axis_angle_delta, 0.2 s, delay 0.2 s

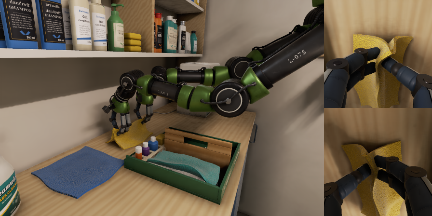R 768 54 68, 5 -1 -100, -99 9 -5, 2, tips 0 -17 145, 12 2 146, -12 4 146. L 784 217 68, 5 -1 -100, 99 -16 5, 1, tips 0 13 144, 12 -5 146, -12 -7 144. Base. Camera 292 811 386, 43 -86 -27, -89 -45 2

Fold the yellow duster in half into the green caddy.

right position: -0.7 0.0 2.5; rotation: -0.11 -0.99 0.00 6.9; gripper: 0.0; thumb: 0.0 1.2 -0.5; index: 0.0 -0.9 -0.4; middle: 0.0 -0.9 -0.4
left position: -0.7 0.0 2.4; rotation: -0.14 -0.99 0.00 6.6; gripper: 0.0; thumb: 0.0 -1.0 -0.4; index: 0.0 0.9 -0.5; middle: 0.0 0.4 -0.2
base: 0.0 0.0 0.0
